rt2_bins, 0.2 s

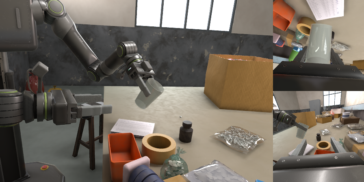R 678 87 186, 34 94 -7, 94 -34 0, 76. L 656 334 163, 75 -6 -66, -8 98 -18, 68. Camera 1058 -197 365, -65 71 -29, 73 68 5

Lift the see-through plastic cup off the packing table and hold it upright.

0 128 128 128 128 128 128 79 139 92 139 135 101 112 100
